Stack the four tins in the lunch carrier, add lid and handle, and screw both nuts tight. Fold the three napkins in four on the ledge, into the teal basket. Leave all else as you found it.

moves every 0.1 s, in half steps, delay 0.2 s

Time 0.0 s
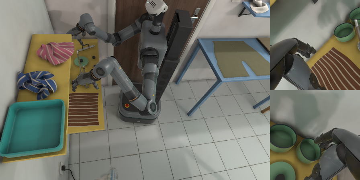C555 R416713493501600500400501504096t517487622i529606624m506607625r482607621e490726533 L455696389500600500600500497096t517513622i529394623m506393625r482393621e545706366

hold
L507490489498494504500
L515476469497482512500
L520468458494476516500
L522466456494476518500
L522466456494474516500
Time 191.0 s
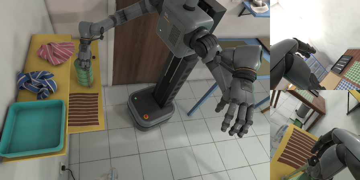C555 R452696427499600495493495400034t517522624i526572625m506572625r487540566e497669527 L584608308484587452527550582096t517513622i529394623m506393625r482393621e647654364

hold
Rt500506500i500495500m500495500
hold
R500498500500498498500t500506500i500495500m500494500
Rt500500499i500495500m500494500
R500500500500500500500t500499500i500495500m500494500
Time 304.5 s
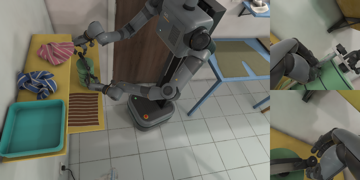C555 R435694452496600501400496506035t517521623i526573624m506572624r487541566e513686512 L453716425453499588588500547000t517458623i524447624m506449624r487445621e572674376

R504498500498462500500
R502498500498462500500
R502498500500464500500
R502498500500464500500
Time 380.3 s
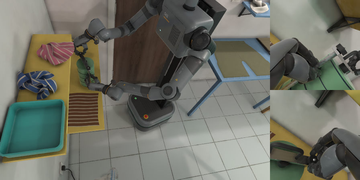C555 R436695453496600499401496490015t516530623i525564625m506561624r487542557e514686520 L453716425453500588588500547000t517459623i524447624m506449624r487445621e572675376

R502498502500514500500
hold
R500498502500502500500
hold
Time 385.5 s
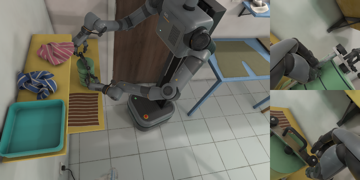C555 R437695453497600497430496429034t517521624i526572625m506572624r487540566e510682532 L453716425453500588588500547000t517459623i524447624m506450624r487446621e572675376

R502500500500464500500
R502500500500468500500
R502498500500480500500
Lr500506497
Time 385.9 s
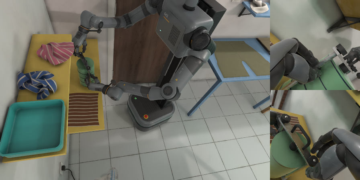C555 R436695453497600496451496413034t517521624i526572625m506572624r487540566e507679534 L453716425453500588588500547000t517459623i524447624m506450624r487446621e572675376

hold
hold
R500502500t500505500i500495500m500495500
hold
Rt500505500i500495500m500495500
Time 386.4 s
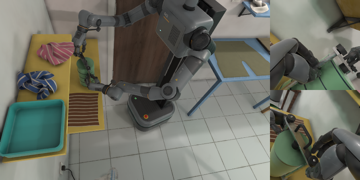C555 R436695453498600496456495410034t517521624i526572625m506572624r487540566e507679534 L453716425453500588588500547000t517459623i524447624m506450624r487446621e572675376

Rt500504500i500500499m500495500
Rt500504500m500495500
Rt500499500i500501500m500495500
Rm500495500
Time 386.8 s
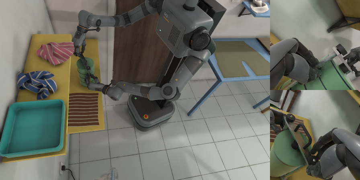C555 R436695453498600496456496410023t517527624i526569624m506565625r487540566e507679534 L453716425453500588588500547000t517459623i524447624m506450624r487446621e572675376

Rt500506499i500499500m500498499
Rt501514496i500495498m500495497r500500498
Rt501515496i500494498m500495497r500500497
R502498498500510500500t502514496m500493497
R502498498500520500500i500497500r500500497
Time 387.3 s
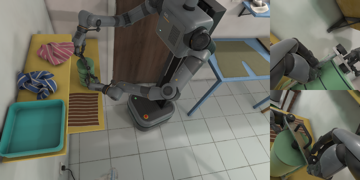C555 R436696453498600496456496410019t516530623i525567623m506563624r487540565e507679534 L453716425453500588588500547000t517459623i524447624m506450624r487446621e572675376

R502498498500526500500t502515495i500496499m500491496r500500497
R502498498500526500500t502518495i500494499m500490496
R502498498500526500500t503521493i499493498m500488495r500500497
R502498498500526500500t503523492i499492498m500487495
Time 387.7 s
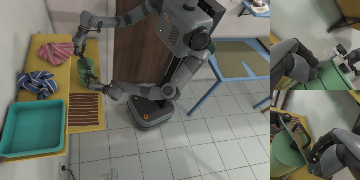C555 R436696454498600496445496416017t517530623i525566623m506563624r487540562e509680534 L453716425453500588588500547000t517459623i524447624m506450624r487446621e572675376

R502498498500526500500t503526490i499490497m500486494r500501497
R502498498500524500500
R500498498500516502500t504527490i499489497m500485493
Rt504521493i499493498m500487495r500501499
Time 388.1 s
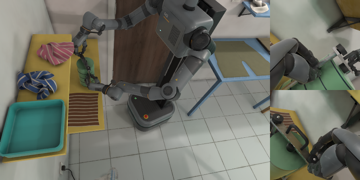C555 R436696454498600497429496430016t516531623i525565623m506562624r487541558e511683532 L453716425453500588588500547000t517459623i524447624m506450624r487446621e572675376

Rt504520493m500488495
Rt504524492i499492498m500487495r500501499
R502498500500502500500t505528489i499490497m500485493r500501499
R502498500500510500500
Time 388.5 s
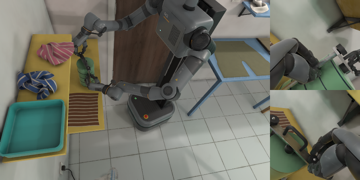C555 R436696453497600497426495433016t516531623i525565623m506562624r487542557e511683532 L453716425453500588588500547000t517459623i524447624m506450624r487446621e572675376

R500498498500520500500
R500498498500526500500
R502498500500526500500
R502498500502526500500
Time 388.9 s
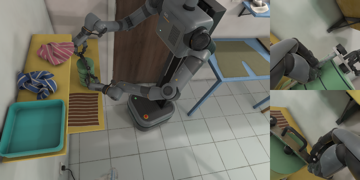C555 R436696453497600497421495439016t516531623i525565624m506562625r486543556e512684531 L453716425453500588588500547000t517459623i524447624m506450624r487446621e572675376

R500498500502526500500
R500498500500528500500
R500498502500526500500
R500498502500516500500
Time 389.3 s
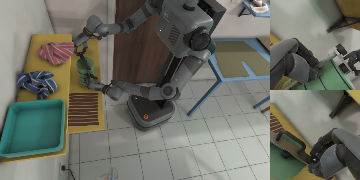C555 R436695453496600498410496457016t515531623i525564623m506563625r486543556e513685527 L453716425453500588588500547000t517459623i524447624m506450624r487446621e572675376

Rt508528489m500482491
hold
hold
R500498502502512500500
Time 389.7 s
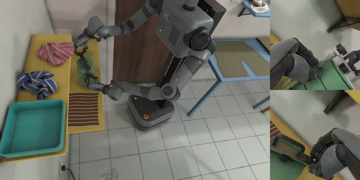C555 R436696453496600498406495465017t514531623i525564623m506564625r486543556e514686526 L453716425453500588588500547000t517459623i524447624m506450624r487446621e572675376

R500498502502524500500
R500498502500528498500
R500498502500528498500
R500498502500528500500
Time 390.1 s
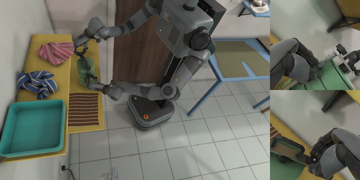C555 R436696453495600499404495472017t515531623i525564623m506565626r486543556e514686524 L453716425453500588588500547000t517459623i524447624m506450624r487446621e572675376

R500498502502528500500
R500498504502528500500t509528489m500480490e494494483
R500498504500526500500
R500498502500516498500
